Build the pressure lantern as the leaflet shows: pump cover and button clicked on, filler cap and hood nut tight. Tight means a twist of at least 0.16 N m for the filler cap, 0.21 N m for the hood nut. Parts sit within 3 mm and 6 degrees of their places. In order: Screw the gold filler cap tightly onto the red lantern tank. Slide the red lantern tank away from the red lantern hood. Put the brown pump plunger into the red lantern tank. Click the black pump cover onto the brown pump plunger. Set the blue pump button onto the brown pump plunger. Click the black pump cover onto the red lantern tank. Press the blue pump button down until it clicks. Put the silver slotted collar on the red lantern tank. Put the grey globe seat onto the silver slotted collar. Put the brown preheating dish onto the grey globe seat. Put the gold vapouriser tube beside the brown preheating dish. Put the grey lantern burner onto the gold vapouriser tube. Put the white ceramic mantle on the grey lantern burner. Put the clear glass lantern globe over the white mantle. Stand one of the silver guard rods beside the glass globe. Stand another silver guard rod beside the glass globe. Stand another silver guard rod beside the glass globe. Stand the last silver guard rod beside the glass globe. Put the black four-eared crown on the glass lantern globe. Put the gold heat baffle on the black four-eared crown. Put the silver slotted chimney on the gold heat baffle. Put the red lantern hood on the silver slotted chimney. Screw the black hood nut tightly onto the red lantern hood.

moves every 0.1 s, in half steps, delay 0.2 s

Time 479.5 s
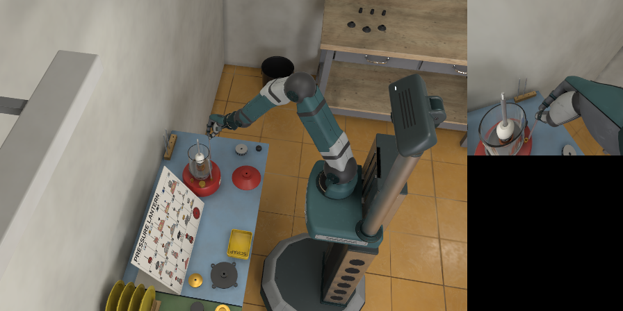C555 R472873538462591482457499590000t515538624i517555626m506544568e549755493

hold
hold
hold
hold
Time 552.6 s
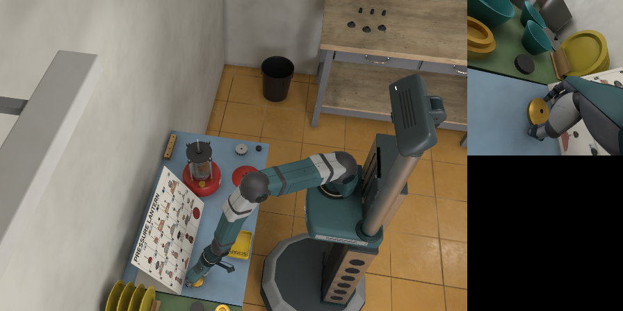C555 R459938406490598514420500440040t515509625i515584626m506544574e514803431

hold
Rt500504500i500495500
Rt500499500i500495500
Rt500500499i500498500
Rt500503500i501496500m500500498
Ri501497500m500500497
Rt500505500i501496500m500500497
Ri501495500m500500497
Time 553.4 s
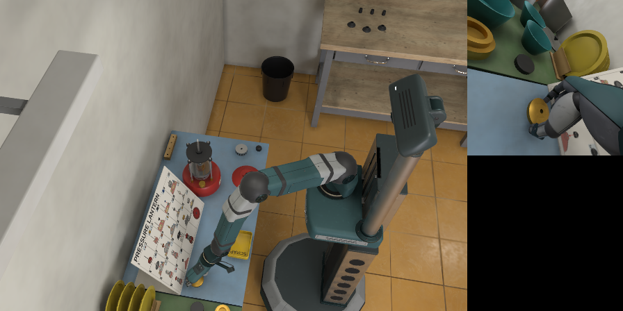C555 R459938406490598514420500440035t515512624i514581626m506544574e514803431

Rm500500497
Rm500500497
hold
hold
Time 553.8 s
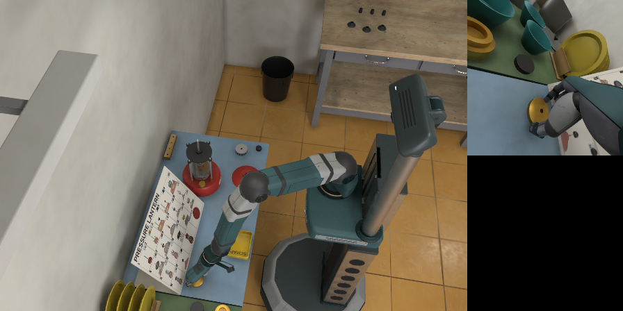C555 R459937406490598514420500440034t515514624i515581626m506544569e514803432

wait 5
R501500502
hold
R500498500
R500496500
R500496500
R500494500
R500494500
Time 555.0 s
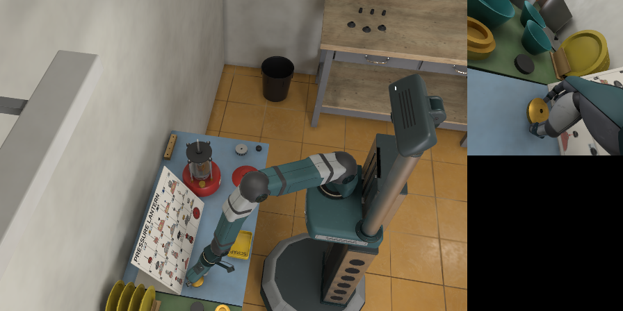C555 R459937406490598514420501440034t515513624i515580626m506544568e514802432

R500492500t501505500i500495500
R500490500i500495500
R500488500t500504500i500495499
Rt500505499i500495499
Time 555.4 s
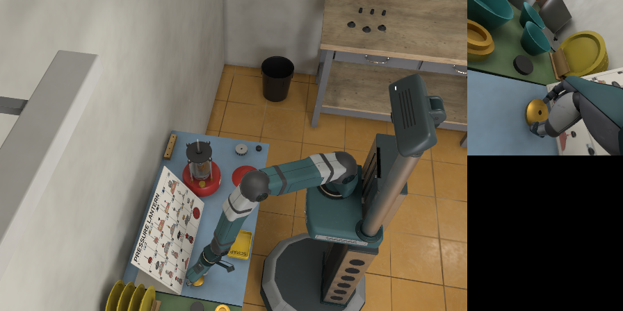C555 R459936406490598514420501440030t515516624i515577626m506544568e514801432

hold
Rt500504500i500497500m500500506
Ri500497501
Rt500502501i500497501
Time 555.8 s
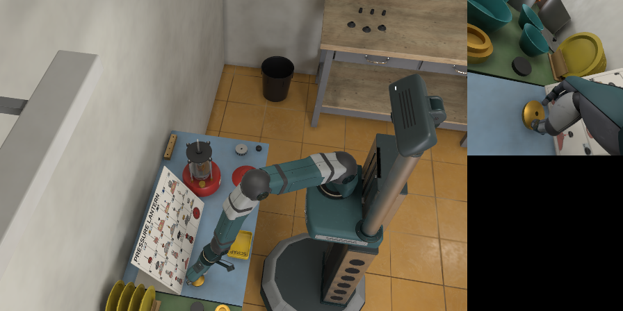C555 R459934406490598514420501440021t515521624i515571625m506544568e515800432

Rt500503500i500496500
Rt500504500i500494500
Rt500504500i500494500
Rt500504500i500495500
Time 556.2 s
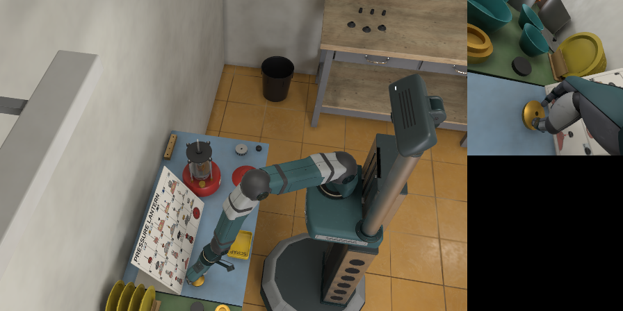C555 R459934406490598514420501440017t516524624i515568626m506543574e515800432

Rt499504500i500494500
Rt499504500i500494500
Rt500504500i501494500
Rt500504500i501493500
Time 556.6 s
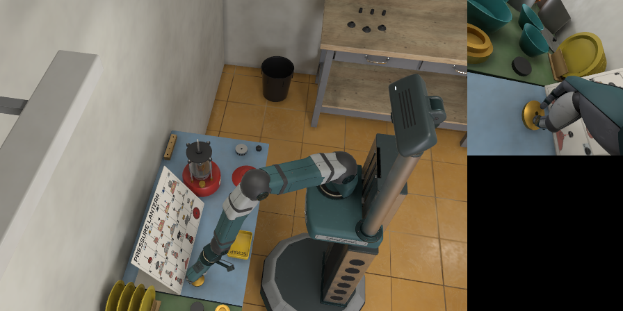C555 R459934406490598514420501440009t516529624i516561626m506544574e515800432

Rt500504500i501493499
Rt500504500
Rt500504500
Rt500505500
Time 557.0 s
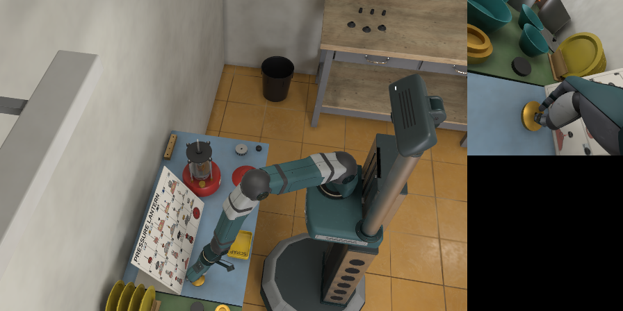C555 R459934406490598514420501440001t515533624i516554626m506544574e515800432

Rt500505500
R500498500t500492500i499513500
Rt500476499i498526500
R500498500t500469499i499532500
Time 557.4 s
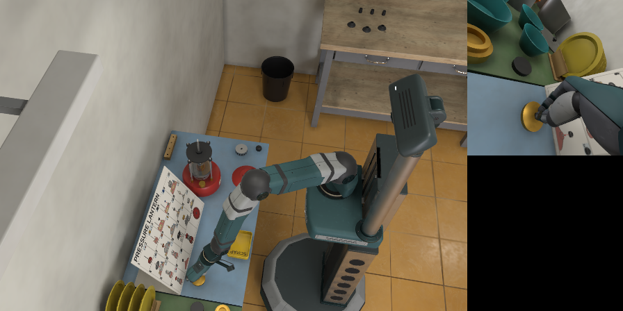C555 R459934406490598514420501440000t515538625i517551625m506544574e515800432

R500496500t500478500
hold
R500496500
R503500501
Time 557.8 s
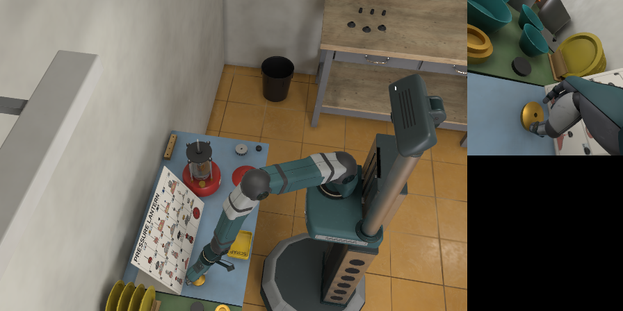C555 R459934406490598514420501440036t515511624i515581626m506544574e515799432

R506508504
R510514506
R507516505498500501500
R504514503
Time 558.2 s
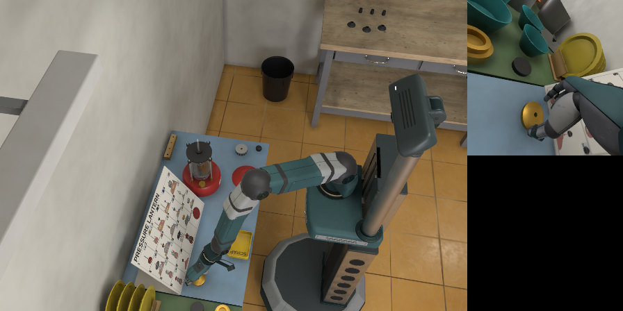C555 R460934407490598514420501440041t515508625i515585625m506544574e515799432

R503512501
R500508500500500500500
hold
hold
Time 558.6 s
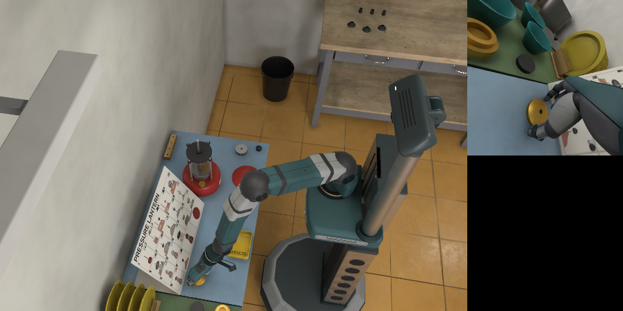C555 R461937407490598514420500441041t515508625i515585625m506544574e514802432

R500502500t500503500i500496500
Rt500505500i500495500
hold
Ri500495500
Rt500503500i500495500
Rt500503500i500495500
Rt500499500i500499500
Rt501502500i501497500m500500499
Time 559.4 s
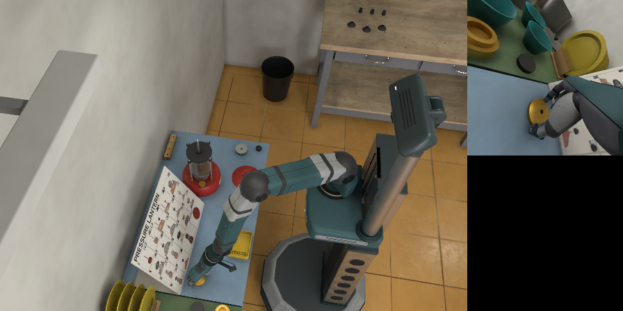C555 R461938407490598514420500441036t515511625i515579625m506544574e514802432

Rm500500497
Rt500504500i500497500
Rm500500497
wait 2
R504502500
R509502500
R517502498500498500500
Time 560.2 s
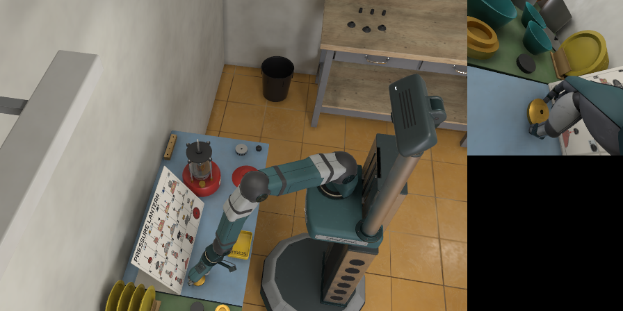C555 R461938407490598514420500441035t515512625i515579625m506544570e514802432

R528500497
R540500496500496500500
R547500495500494500500t502503500i501495500m500500499
R554500491500494500500
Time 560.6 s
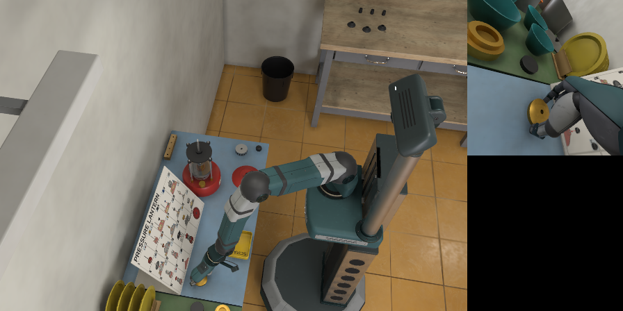C555 R464938407489598514420500440034t514512625i515580625m506544570e515801431

R558500491500492500500
R561500492500492500500
R563500491500492500500
R562502490499492498500
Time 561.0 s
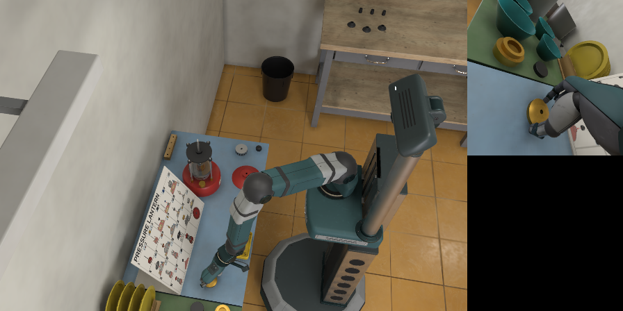C555 R474937405488598513423499436034t515512625i515579626m507544569e517799428

R560502490501492497500
R560500490502490499500
R560500490500490500500
R556502490500492500500
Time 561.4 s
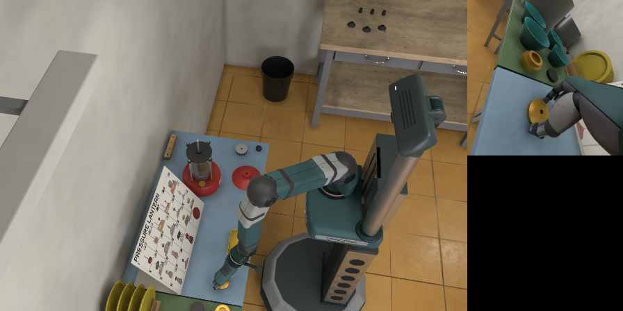C555 R487937404488598513427500432034t515512625i515579626m507544569e520797424

R547502492500492500500
R539500494500494500500
R533500495500494500500
R525500497
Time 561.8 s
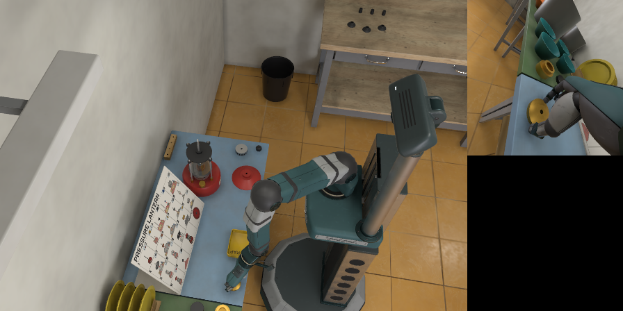C555 R497937402487598512431500427034t515512625i515579626m507544569e522797420

R516502497
hold
hold
R502500499500500500500
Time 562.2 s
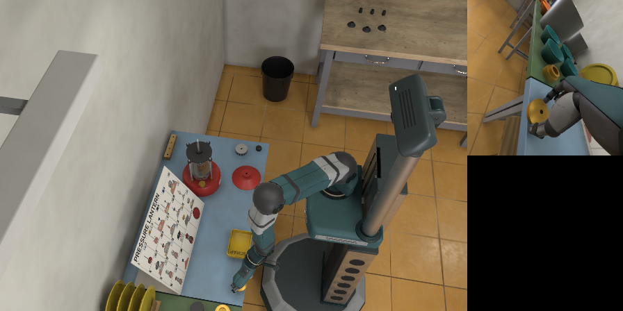C555 R503937401487598511433500425034t515512625i515579626m507544569e524797418

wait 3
Rt499503500i500497500
hold
hold
Rt500502500i500498500
Rt501500500i501500500
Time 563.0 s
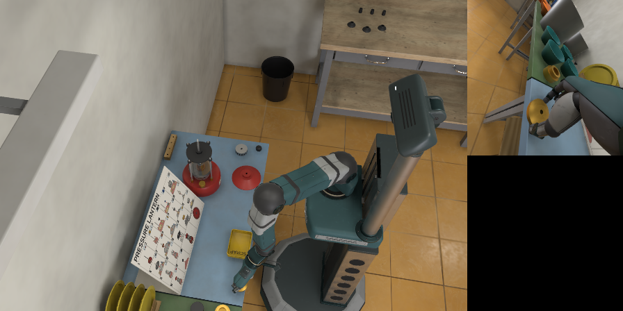C555 R503937401487598511433500425035t515512625i515579626m507544569e524797418

R500498500t500498500i500502500
R500496500t500496500i500504500
Rt500495500i500505500
Rt500497500i500506500m500500501
R499500503499502498500t501499500i500504500m500500503
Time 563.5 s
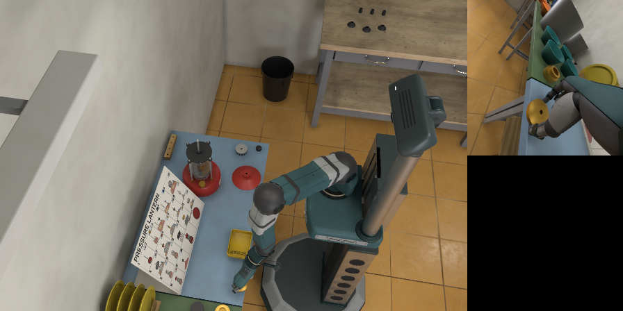C555 R503937401487598511433500425037t515510625i515581626m507544569e524797418

R499502503496506497500m500500504
R499502503491514495500
R499500503488520493500m500500502
R499498503484526490500
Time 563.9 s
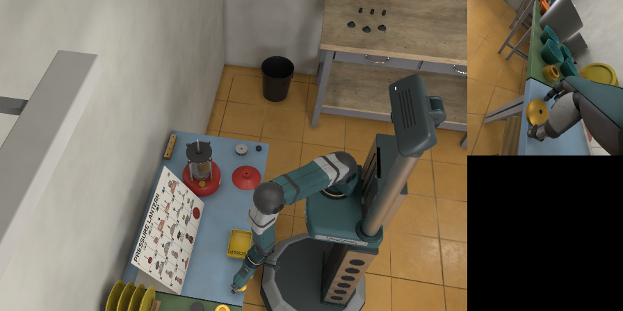C555 R503937401488599511432500427043t515507625i515586626m507544572e524796418

R498500505482528491500
R498500505479530490500m500500501
R498500505479530490500
R497500504479530490500
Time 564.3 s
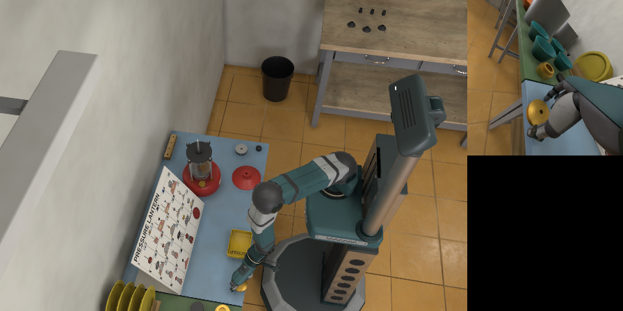C555 R503937401495600501421497439043t516507625i515586626m506544574e523797419

R498502505481530489500
R498502505479530490500
R500500504479530490500
R500500504479528493500
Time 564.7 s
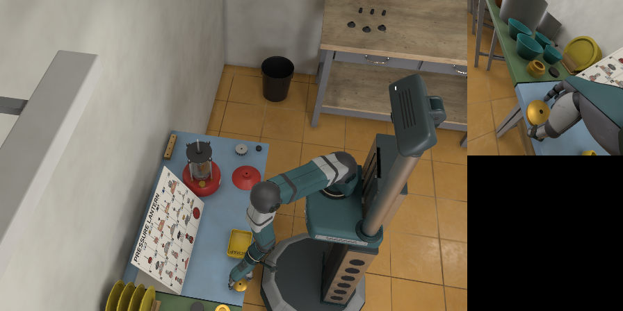C555 R503937402501599488409496458043t516507625i515586626m506544574e521799420

R500502504479524497500
R501504506481520498500
R502504504485514501500
R501504502491508500500
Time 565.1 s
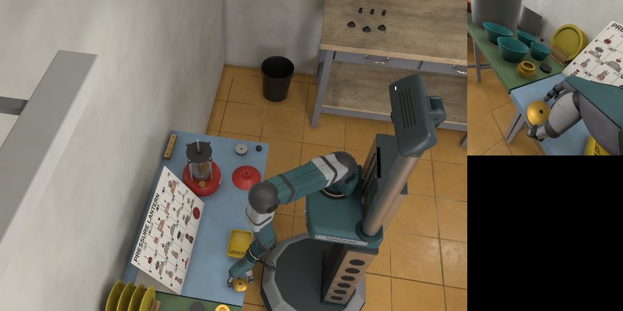C555 R503937402502596472403496477043t516507625i515586626m506544574e520801421

R501506502
hold
R500502500
R500502500i500500499
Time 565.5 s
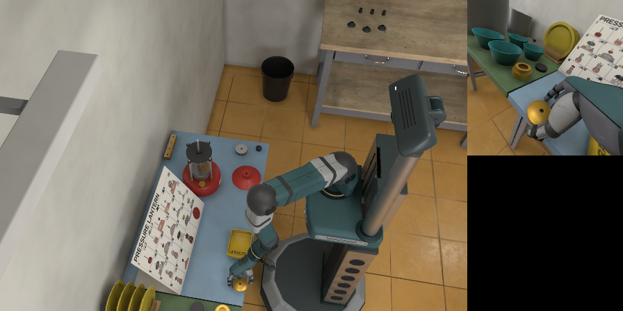C555 R503938402500594466401495485043t516507625i515586626m506544574e519804421

R500502500500500500500
Ri500499500
hold
Ri499499500
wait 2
Rt500503500i500494500
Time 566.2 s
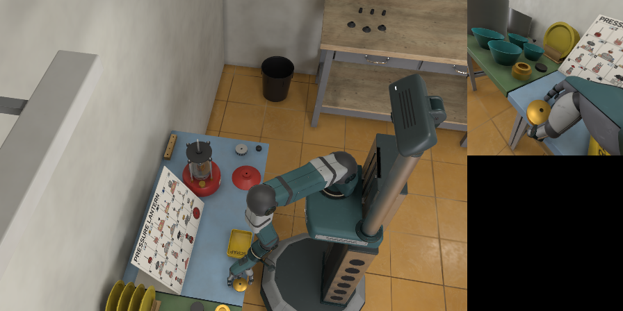C555 R503938402500594466401494485043t516507625i515586625m506544574e519805421

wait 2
Rt500503499i500494500
hold
Rt500503500i500495500
Rt500504500i500495500
Rt500505500i500495500
Rt499500500i500499500
Rt500503500i500495500m500500499
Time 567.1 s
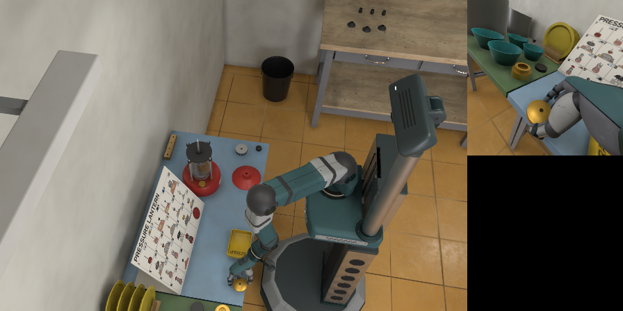C555 R503938402500594465401494485035t515513624i515581625m506544574e519805421

Rt500505500i500493500m500500497
hold
Rm500500497
Ri500493499m500500497
Rm500500497
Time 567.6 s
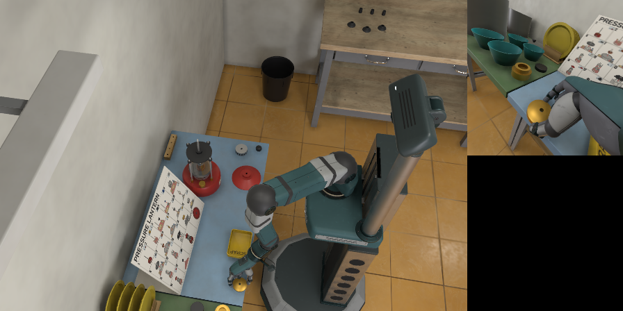C555 R503938402499594465401494485033t515514624i515581626m507544572e519805421

Rm500500497
hold
Rt501505500m500500497
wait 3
R502500499
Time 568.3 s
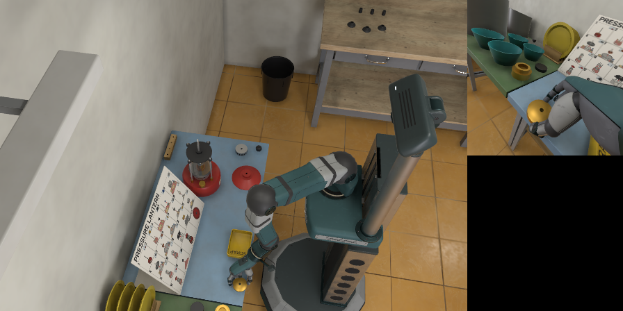C555 R503938402500594465401494485033t515514625i515580625m507544566e519805421

R502498499
R500496500
R500494500
R500492500
R496492500
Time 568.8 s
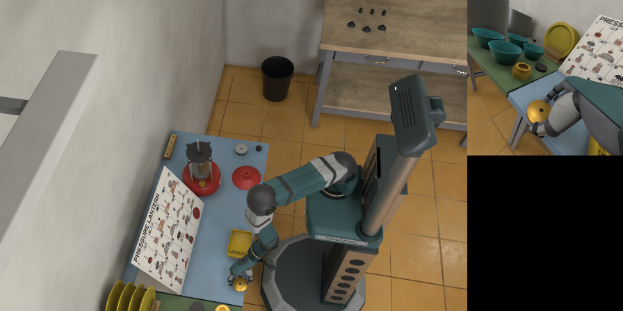C555 R503938402500594466401494485033t516513625i515580625m507544566e519804421

R492492502
R487490502
R483488502501502502500
R480486501
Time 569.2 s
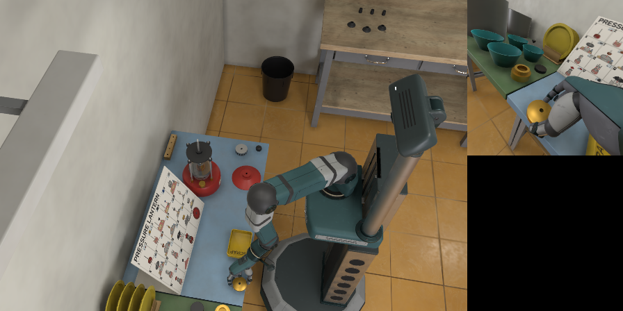C555 R502936402500594466401494485033t516513625i515580625m507544566e519802421

R481486503t499506499m500501500
R486490503
hold
R498500501500500500500
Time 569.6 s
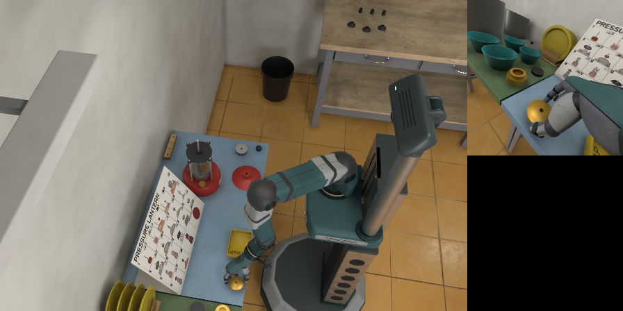C555 R499934402499594466401494486033t515513625i515580625m507544566e519800423

hold
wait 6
R499496507
R496494515503502501500
R494490525500506500500
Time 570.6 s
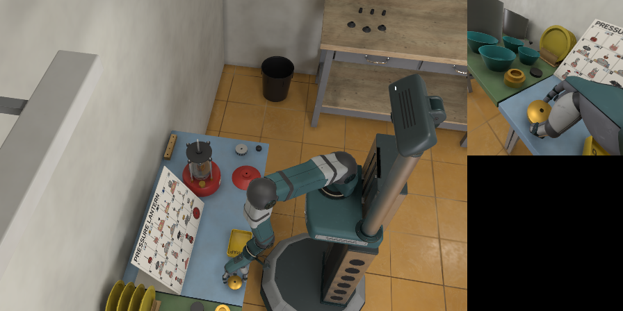C555 R498934403499594466401493486034t514513624i515580625m507545566e519799423

R494488532500510500500
R491482545497514499500
R489478555497516499500
R486474567497520499500
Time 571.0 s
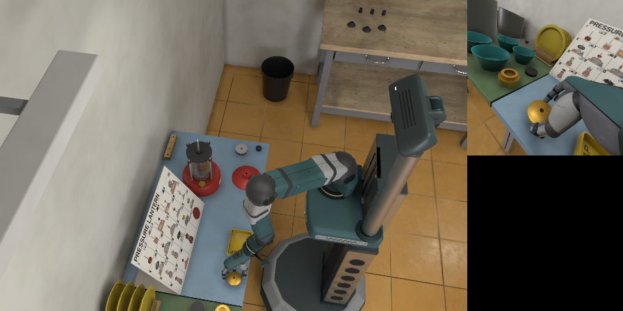C555 R497932407497594467401493490034t514513624i515580625m507545566e518797427

R485476579497524499500
R486478589497526499500t502506500
R487482596498528501500
R488488597500528500500
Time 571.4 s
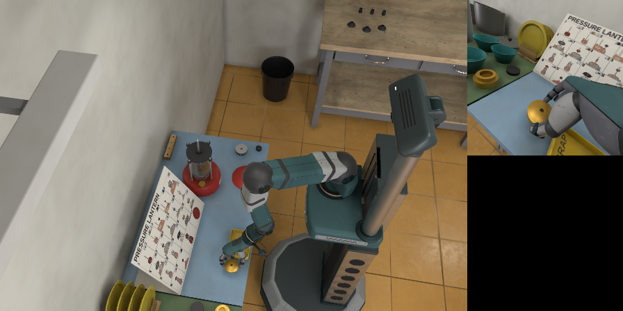C555 R494927420493594466400494504034t514513624i515580625m507545566e516793436

R487492600500528500500
R488494602500528500500
R489494604500530500500
R489496604500528500500t499506499
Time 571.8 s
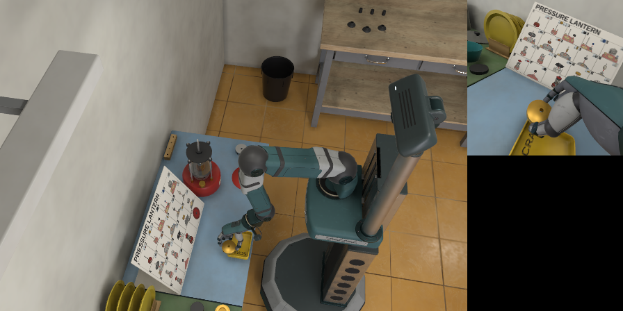C555 R491924439486593467403494523034t516513625i515580625m507545566e512791450

R491496603502528499500
R491494598502526499500
R491494594500526500500
R492496582501522502500
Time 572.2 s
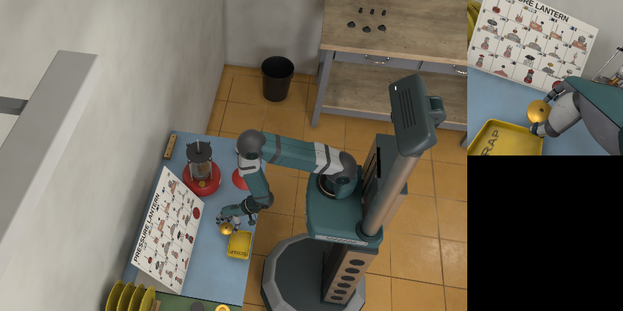C555 R489923459480593470410494542034t515514624i515580625m507545566e512790466

R492496571501518502500
R495496558502514499500
R496496546502512499500
R498498532500508500500
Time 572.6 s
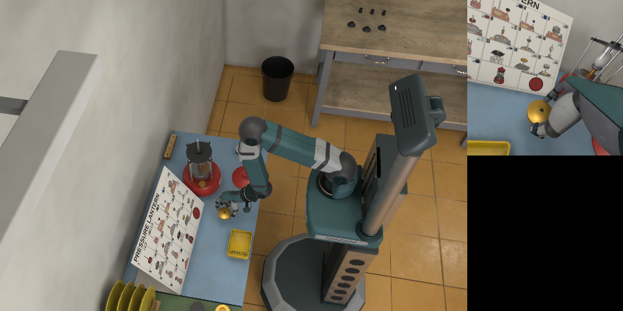C555 R487922475475593473417494556034t515514624i515580625m507545566e513789478

R499500521
R498500510500502500500
hold
hold
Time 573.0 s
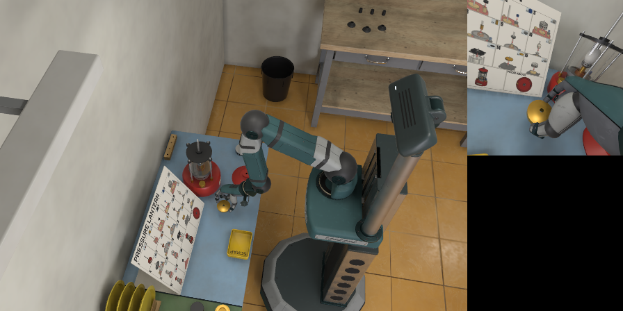C555 R486922482474593475421494561034t515514624i515580625m507545566e515788483

hold
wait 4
R501488506500502500500
R503474514500504500500
R505452529500508500500
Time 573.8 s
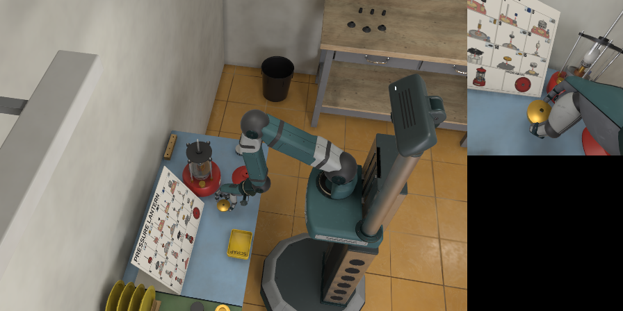C555 R486922483474593475421494561034t515514624i515580625m507545566e515788483

R507432541500510500500
R506414553500514500500
R507404559500516500500
R508400561500516500500
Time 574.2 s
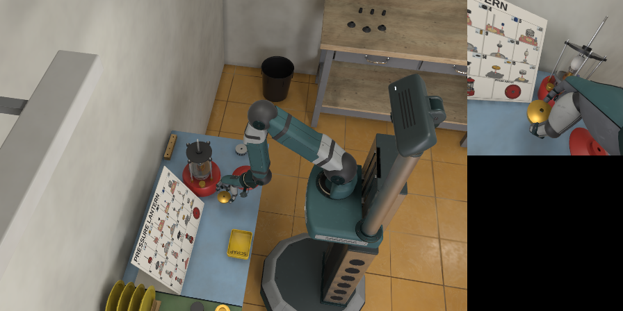C555 R487911489472593477425494566034t515514624i515580625m507545566e521779486

R509400563500516500500
R507402564500516500500
R501402564502514499500
R487406564502512499500
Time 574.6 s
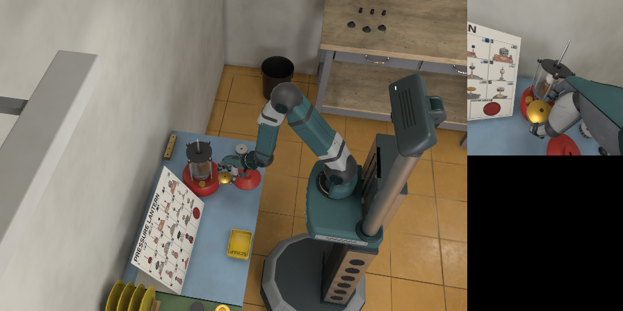C555 R488891502470593480433494574034t515514624i515580625m507545566e538760487

R472408565500510500500
R454412565500508500500
R444418563500506500500
R441430556
